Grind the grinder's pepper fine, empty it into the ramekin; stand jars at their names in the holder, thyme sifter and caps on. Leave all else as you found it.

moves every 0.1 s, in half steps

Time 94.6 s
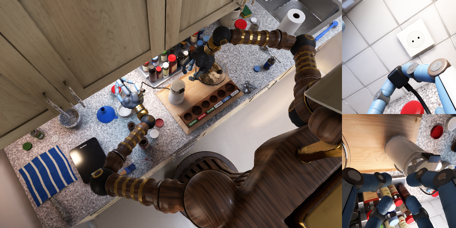C570 R527771407464592486407465505040t500470679i530500678m500530679r470500679e655721421 L432792403442493581581481556019t500520678i616500677m500481678r384500677e434746264

R452498460509508469500 L535492519499498517500
R467498466510508472500 L535490519497498516500
R474498469510510472500 L535492519497498516500
R469502470509510473500 L532492516498498514500
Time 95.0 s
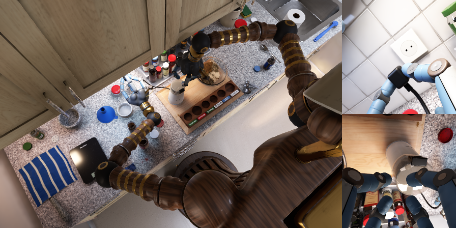C570 R519771400486599495401487510040t500470679i530500678m500530679r470500679e630710429 L440791408442487580581493558019t500520678i616500677m500481678r384500677e437749271

R464506467508508477500 L529494514499498513500
R466506472507506483500e410476501 L518496510501498509500
R474502480505506489500 L513498505499500506500
R488500488 L508496501
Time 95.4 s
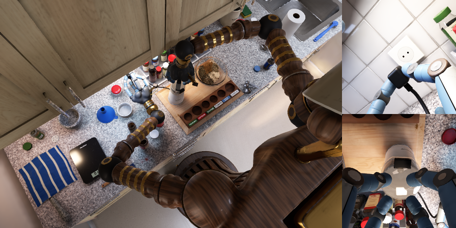C570 R512773394499600500401500516040t500470679i530500678m500530679r470500679e611705430 L444790411442484580581499559019t500520678i616500677m500481678r384500677e439750276

hold
hold
R503498499
hold
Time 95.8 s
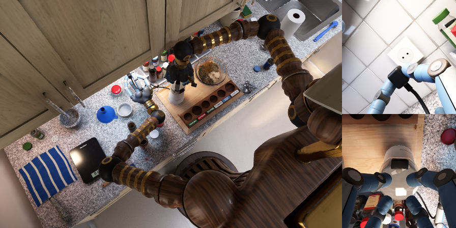C570 R512773394500600500401500516040t500470679i530500678m500530679r470500679e610705430 L445790411442484580581499558019t500520678i616500677m500481678r384500677e439750276

hold
L497498497
R499500497 L497498497
hold
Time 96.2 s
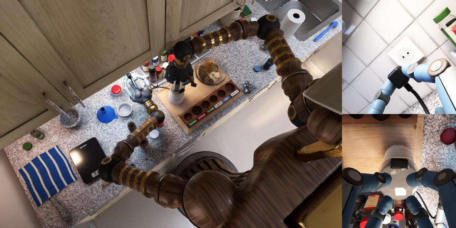C570 R512773394500600500401500516040t500470679i530500678m500530679r470500679e610705430 L444790411442484580581499558019t500520678i616500677m500481678r384500677e439750276

R501498498
hold
hold
hold
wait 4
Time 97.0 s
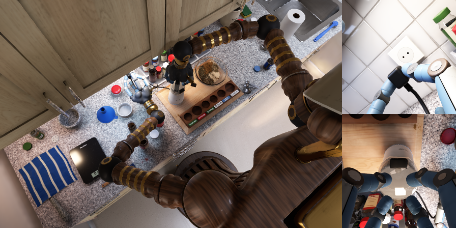C570 R512773394500600500401500516040t500470679i530500678m500530679r470500679e610705430 L444790411442484580581499558019t500520678i616500677m500481678r384500677e439750276

hold
hold
R503504499
R503510499
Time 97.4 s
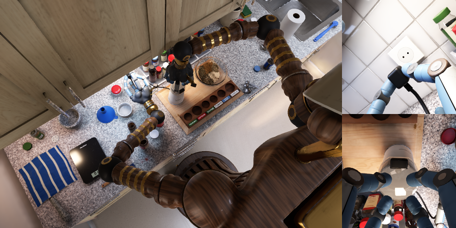C570 R512773394500600500401500516040t500470679i530500678m500530679r470500679e610706430 L444790411442484580581499558019t500520678i616500677m500481678r384500677e439750276

R503514499
R503516497
R503516497
R503514499
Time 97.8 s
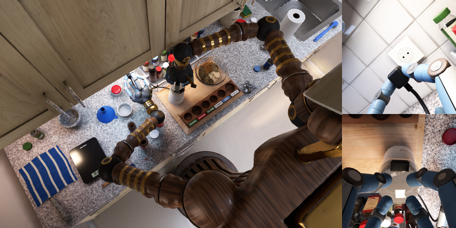C570 R512776394500600500401500516040t500471678i530500678m500530679r470500679e611707429 L444790411442484580581499558019t500520678i616500677m500481678r384500677e439750276

R501520498
R501522498
hold
R501520498t500499501
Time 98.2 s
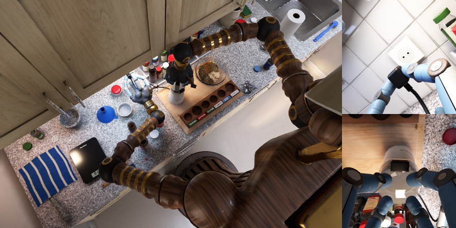C570 R512776394500600500401500516040t500471678i530500678m500530678r470500678e610707429 L444790411442484580581499558019t500520678i616500677m500481678r384500677e439750276

R501516498i500500501m500499501
R501514498500500500500
Rt500499501r499500501
Ri501500501 L501498498
hold
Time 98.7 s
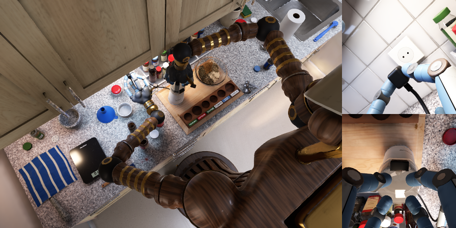C570 R512776394500600500401500516039t500470679i529500679m500529679r470500679e610707429 L444790411442484580581499558019t500520678i616500677m500481678r384500677e439750276

hold
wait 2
L496498505
L491500511502500501500
Ri502501501 L484500522505500504500
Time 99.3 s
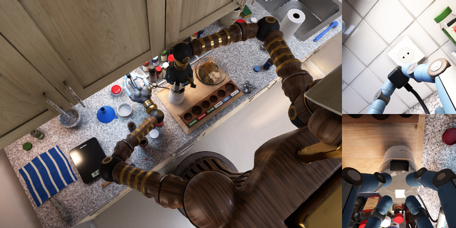C570 R512776394500600500401500516039t500470679i529500679m500529679r470500679e610707429 L442790412442483580581499558019t500520678i616500677m500481678r384500677e440750277

L478502532505500504500
Rr499501501 L469502541507500505500
L467504547507500505500
Rt500500501 L464502548507500505500
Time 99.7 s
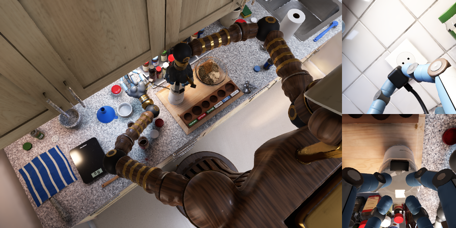C570 R512776394500600500401500516039t500470679i529500679m500529679r471500679e610707429 L436791422443476579581499558019t500520678i616500677m500481678r384500677e443751284

L464502548507500505500
Rm499501501 L467502542507500505500
Ri502501501 L474502535505500504500
Rt500499501 L482500523
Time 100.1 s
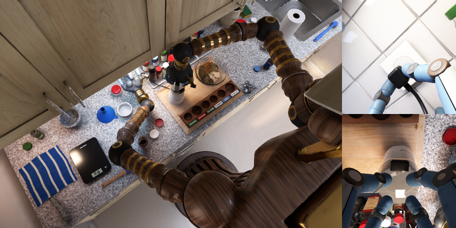C570 R512776394500600500401500516039t500471679i529500679m500530679r471500679e610707429 L430792430444471578581499558019t500520678i616500677m500481678r384500677e448751293

L489500515502500501500
L493500506
hold
Rr498500501
hold
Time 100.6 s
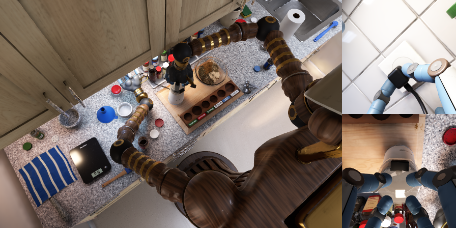C570 R512776394500600500401500516039t500471679i529500679m500530679r471500679e610707429 L428792432444470577581499558019t500520678i616500677m500481678r384500677e449751295

hold
Ri503501501m499501500
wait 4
Rt500498501m499500501
hold
hold
Rt500498500
hold
hold
Rr497501501
hold
Rt500499501
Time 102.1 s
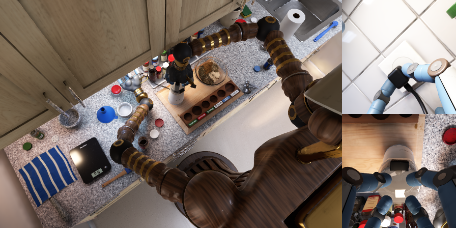C570 R512776394500600500401500516040t500470678i530500679m500529679r470500679e610707429 L428792432444470578581499558019t500520678i616500677m500481678r384500677e449751295

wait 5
Rm499501501
Ri503501502
Rm499502501
Rt500499502
hold
hold
Rt500498501
hold
Ri503500501
hold
Rt500498501
hold
Ri503500501
Rr498500501
Rt500497501
hold
Ri503499501
hold
Ri503500502r499501501
hold
hold
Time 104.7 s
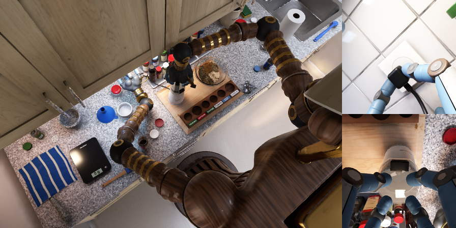C570 R512776394500600500401500516040t500470679i530500679m500530679r470500679e610707429 L428792432444470578581499558019t500520678i616500677m500481678r384500677e449751295

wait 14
Rr500501502
Rt500498502
Rm499502501r500501501
hold
Rt500498501
hold
Ri503499501
Rm500501500
Rr499501500
hold
hold
Rt500497500
hold
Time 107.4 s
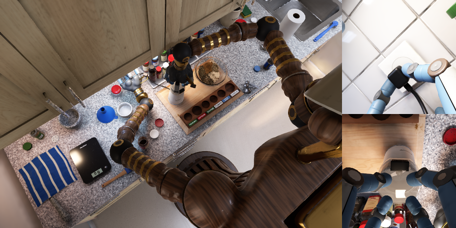C570 R512776394500600500401500516040t500470679i530500679m500530679r470500679e610707429 L428792432444470578581499558019t500520678i616500677m500481678r384500677e449751295

hold
Rt500498501r499501501
Rt500502500i497500499m500497499r504500499
Rt500506498i491500496m500491496r509500496
Rt500509496i486500494m500486494r514500494
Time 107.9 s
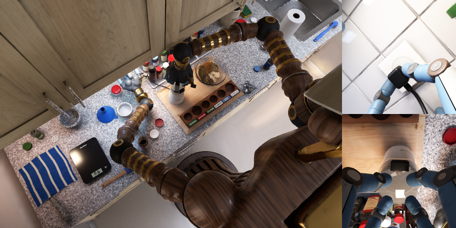C570 R512776394500600500401500516036t500471678i528500677m500527677r473500678e610707429 L428792432444470578581499558019t500520678i616500677m500481678r384500677e449751295

Ri489500495m500490495r511500495
Rt500496503i507500504m500508504r492500504
hold
Rt500492505
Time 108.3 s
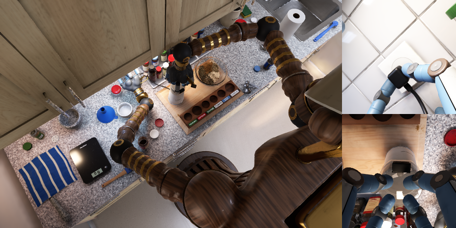C570 R513776394501600500401501516033t500473677i525500677m500525677r475500677e610707429 L428792432444470578581499558019t500520678i616500677m500481678r384500677e449751295

Ri506500502
Rt500495503m500505502r495500502
Rt500495503i505501502m500505502
Ri505501502m500505502r495501502
Rt500495503i505501502m501505502
Rm501505502r495501502
Rt500494503i505500502m501505502
Rm500505502
Rm500505502r495501501
Ri505500501m500505502
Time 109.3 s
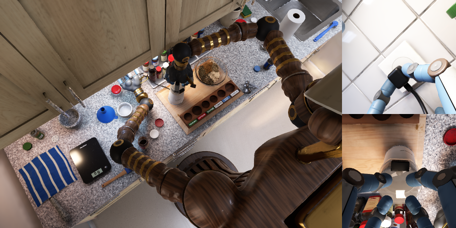C570 R512776394501600500401501516038t500471679i529500679m500529678r470500679e609707429 L428792432444470578581499558019t500520678i616500677m500481678r384500677e449751295

Rt500494502
Ri505501501m500505502
Ri504501502r497500502
Rt500494503m500506503
Ri503501502r498500502
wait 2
Rm500506502
Ri502501502
Rt500494502r499500501
hold
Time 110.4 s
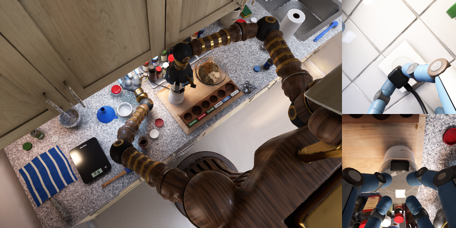C570 R512776394500600500401500516041t500470679i530499679m500531679r469500679e610707429 L428792432444470578581499558019t500520678i616500677m500481678r384500677e449751295

Rt500494502m500505502
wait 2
Ri502502501m500504502 L499498502
Rr500501501 L496496505
L494496508
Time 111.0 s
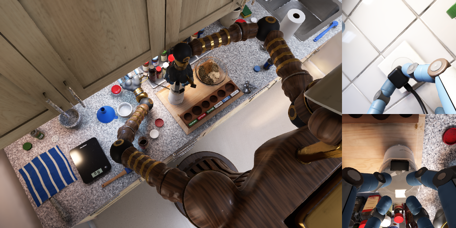C570 R512776394500600500401500516041t500470679i530499679m500531679r469500679e610707429 L428792433444470578581499558019t500520678i616500677m500481678r384500677e449751296

L493496510
Ri501502501m500503502 L492496509
Rt500495502i501503501r501501501 L492496508498500499500
Rm500503501r501501500 L495498507
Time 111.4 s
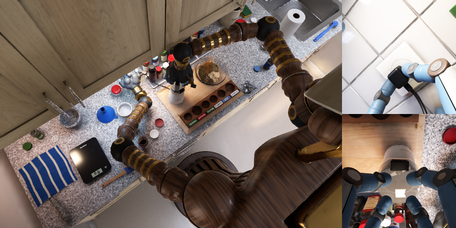C570 R512775394500600500401500516041t500469679i531499679m500531679r469500679e610707429 L426791435444471578581499558019t500520678i616500677m500481678r384500677e450750297

R503516497 L495498507498500499500
L496498505495500496500
Rt500496502m500502501 L497496503490500493500
Ri500503501 L495496502487500490500
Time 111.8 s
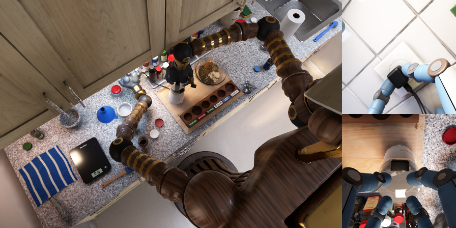C570 R512776394500600500401500516042t500469679i531500679m500531679r469500679e610707429 L426791436443476579581500558019t500520678i616500677m501481678r384500677e448749296

L495496502487500490500
Rt500496501i500503500 L494498504487500490500
Rm500501500r502500499 L493498506485500489500
Ri500502500m500500501 L492498508487500490500
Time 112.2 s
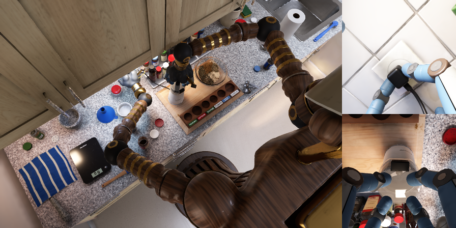C570 R512776394499600500401499516042t500469679i530500679m500532679r469500679e610707429 L426791436442488581581499558019t500520678i616500677m501481678r384500677e444746293

Rt500497501m500500501 L490500509488500493500
Rm500499501r502500500 L487500514m497541468
Rm500499500r500499500 L483500519497500497500
Rm501499500 L480502522m499541468
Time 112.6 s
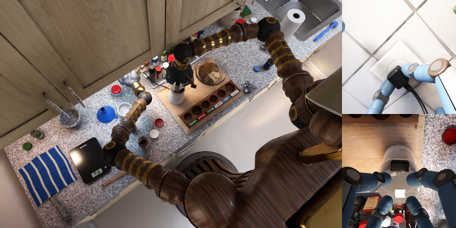C570 R512776394499600500401499516042t500469679i530501679m499531679r471500679e610708429 L425791437442494581581499558018t500519678i616500677m501481678r384500677e442744293

Rt500498501r499500500 L476502525
Rm501498500 L476500527
L476498527
Rt500499502 L476496527
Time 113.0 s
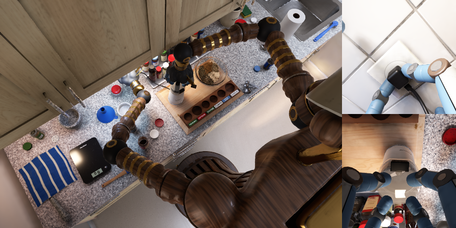C570 R512776394499600500401499516042t500469679i530501679m499531679r470500679e610708429 L423792439442494581581499558018t500518677i616500677m502481677r384500677e443744295

Ri501501500m501497500 L477496523
hold
Ri500499500
hold
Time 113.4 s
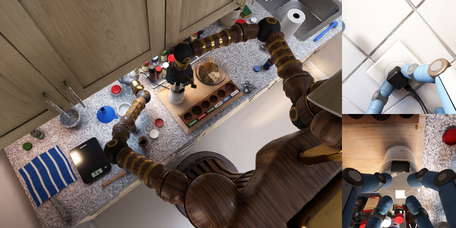C570 R512776394500600500401500516039t500471679i530502679m500530679r470500679e610708429 L423792440442493581581499558018t500518677i616500677m502480677r384500677e444744295

Ri500498500m501498500
hold
Ri500498500
R500514500m501500500
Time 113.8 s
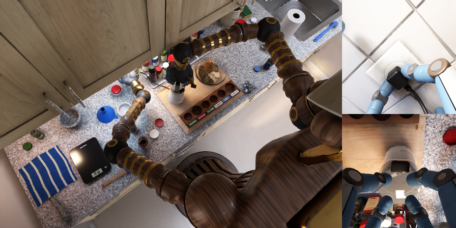C570 R512776394500600500401500516038t500470679i530500679m500529679r470500679e610707429 L423792440442493581581499558018t500518677i616500677m502480677r384500677e444744295

R500512500 L481496520
R500506500t500498501 L481496518
R503498499 L486496513
R507490499503500503500t500493501i504500500m500506500r495500500 L487496510t500484491m499526486
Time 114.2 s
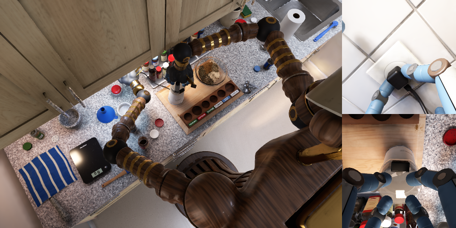C570 R512775394500600500401500516040t500469680i530499679m501529679r470500679e610707429 L423792439442494581581499558018t500518677i616500677m502480677r384500677e443744295

R516482498508502508500t500490500i507501500m499509500r492500500 L491496507t500498499m500503499
R525482498513502510500t500494499e528482505 L494496504t500501500m500499500
R531488498515502511500t500499499 L494496504t500501500
R529492497515504511500i502500500 L497496503t500501499m500498500
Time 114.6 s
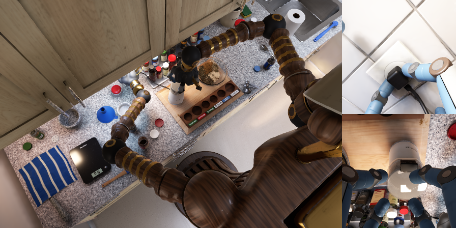C570 R517772395493599510402491517055t500462679i536500679m500537679r463500679e616705430 L423792440442494581581499558022t500520677i616500677m502479677r384500677e443744294

R523494497511504509500 Lt500502500m500497501
R514496497 L497494501t500506500i511500494m499494501r489500494
R505498498502500501500 L500494496t500508502i517500491m498492503r481500490
L505490487t500509502i517500490m498491503r477500486
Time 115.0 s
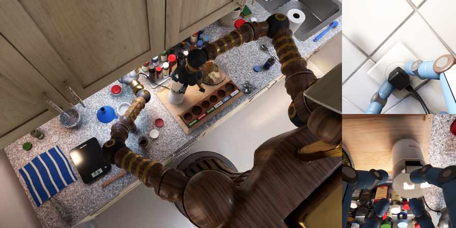C570 R520772395490598514402487518055t500463679i537500679m500537679r463500679e620704431 L423791439442495581581499558033t500527678i629500671m501474678r370500670e442743294

L514488478t500505502i516500489m499491503r484500489
L522482464t500501501i514500490m500497501r490500491
L528480449t500498500i510500492m500501500r491500492
L527476436i506500495
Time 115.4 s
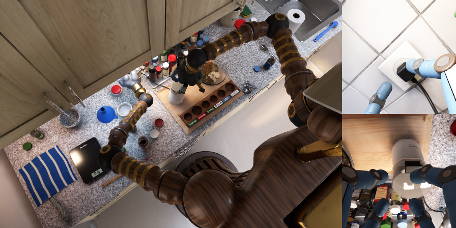C570 R520772395490599514402488518055t500463679i537500679m500537679r462500679e620704430 L428787431442495581581499558040t500529679i644500659m500470679r359500662e439743287

L530476426500500500500t500499500r494500495
L531476417r495500496
L530474415
L528474419r498500498
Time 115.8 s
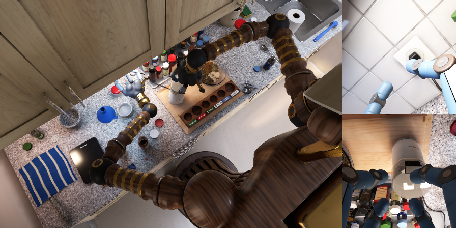C570 R520772395490599514402488518055t500463679i537500679m500537679r462500679e620704430 L434782413442496581581499558038t500529679i646500658m500471679r355500659e433742273

L526478429
L521484441r498500498
L515488461
L509492478
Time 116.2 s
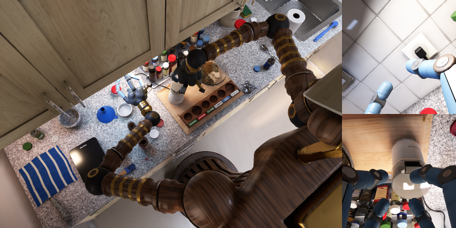C570 R520772395490599514402488518055t500463679i537500679m500537679r462500679e620704430 L438779403442495581581499558038t500529679i646500658m500471679r356500659e430740263

L506496492
hold
hold
hold
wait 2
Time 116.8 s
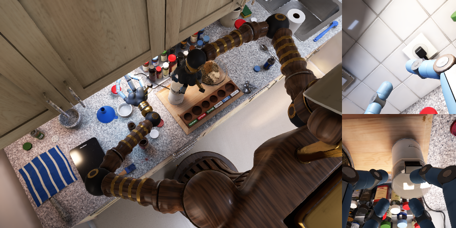C570 R519772395490599514402488518055t500463679i537500679m500537679r462500679e620704430 L438779402442495581581499558038t500529679i646500658m500471679r356500659e430741263

L503498497
R503498499
hold
hold
R503500497
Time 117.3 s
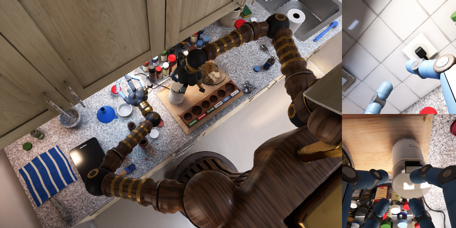C570 R520772395490599514402488518055t500463679i537500679m500537679r462500679e620704430 L439779402442495581581499558038t500529679i646500658m500471679r356500659e430741263

hold
hold
Lt500507502i498500502m500494502r500500499
Lt500529507i488500509m500472507r510500507
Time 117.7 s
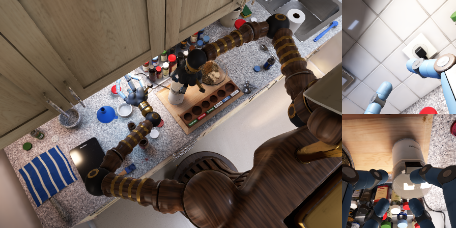C570 R520772395490599514402488518055t500463679i537500679m500537679r462500679e620704430 L439779402442495581581499558046t500533680i645500659m500467680r358500661e430741263

Lt500553506i475500516m500443505r522500514
Lt500559500i469500517m500432498r522500513
Lt500548494i476500512m500447493r522500510
Lt500530493
